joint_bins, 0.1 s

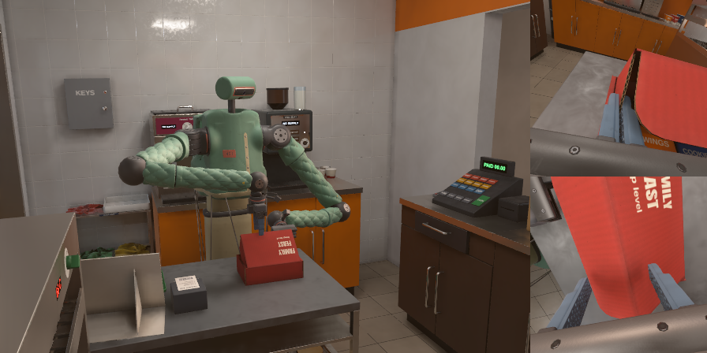R joints 85 35 -99 120 80 -82 -1, 611 -32 187, 1 0 -100, 100 -5 1, 73. L joints 15 39 -57 130 -37 -69 74, 625 108 111, 97 -3 -24, -2 -100 2, 2. Torso joints 849. Base. Camera 2336 -550 775, -93 30 -19, 31 95 -2

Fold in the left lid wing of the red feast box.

127 128 127 127 126 129 128 163 128 128 128 128 128 128 128 37 128 128 128 128
